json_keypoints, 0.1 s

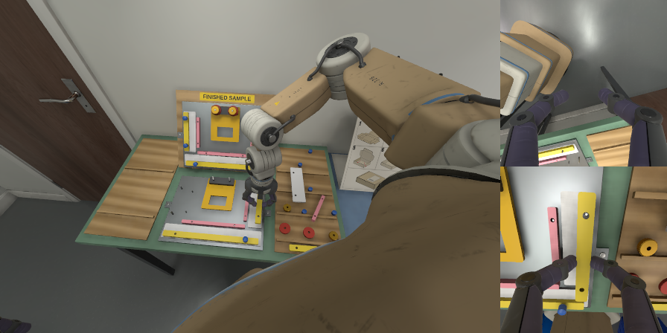R 298 -243 52, 0 0 -100, -66 -75 0, 13, tips 0 -15 146, 0 14 146. L 295 301 150, 0 1 -100, 83 55 0, 37, tips 0 27 146, 0 -27 146. Base. Head -36 52. Camera 78 -44 631, 50 -36 -79, -59 -81 0
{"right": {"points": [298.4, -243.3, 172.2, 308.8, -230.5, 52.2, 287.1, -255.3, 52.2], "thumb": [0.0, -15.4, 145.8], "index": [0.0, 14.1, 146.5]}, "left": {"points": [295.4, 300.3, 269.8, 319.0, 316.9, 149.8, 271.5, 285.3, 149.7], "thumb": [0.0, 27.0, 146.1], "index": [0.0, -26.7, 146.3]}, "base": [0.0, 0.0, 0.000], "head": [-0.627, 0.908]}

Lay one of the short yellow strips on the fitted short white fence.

{"right": {"points": [296.6, -242.2, 169.9, 304.3, -235.5, 50.0, 291.3, -250.7, 49.9], "thumb": [0.0, -5.9, 142.1], "index": [0.0, 1.6, 141.6]}, "left": {"points": [295.4, 300.5, 269.7, 319.1, 317.2, 149.8, 271.3, 285.4, 149.6], "thumb": [0.0, 26.8, 146.1]}}
